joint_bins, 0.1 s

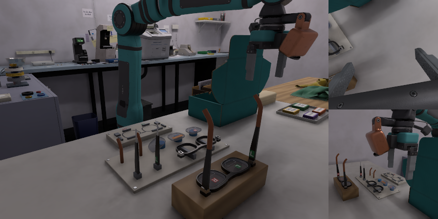R joints -28 -2 91 0 91 28, 572 270 201, 0 0 -100, 0 100 0, 110. Camera 1012 -262 304, -86 40 -32, 43 91 0

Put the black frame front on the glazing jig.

135 127 129 129 125 120 255
